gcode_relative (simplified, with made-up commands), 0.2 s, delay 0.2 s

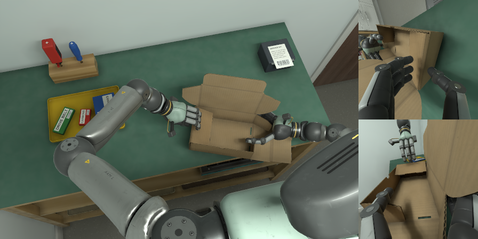R 452 -128 894, 37 92 -10, 92 -38 -4, 110, tips 0 -65 145, 23 64 147, 0 63 147, -23 63 147. L 502 91 918, -16 -61 -78, 27 73 -63, 30, tips 0 29 145, 23 -19 147, 0 -18 146, -23 -20 147. Base. Camera 48 245 2004, 40 -9 -91, -22 -98 0

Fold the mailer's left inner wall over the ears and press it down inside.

T1 G91 G1 X0.0 Y0.0 Z0.0 A0.0 B0.0 C0.0 S108.7
T2 G91 G1 X1.5 Y3.8 Z-3.1 A-1.3 B0.6 C0.0 S13.3
T2 M100 (thumb) 0.0 -13.4 -3.5
T2 M100 (index) 0.0 3.7 -2.0
T2 M100 (middle) 0.0 4.1 -2.0
T2 M100 (ring) 0.0 3.6 -2.0
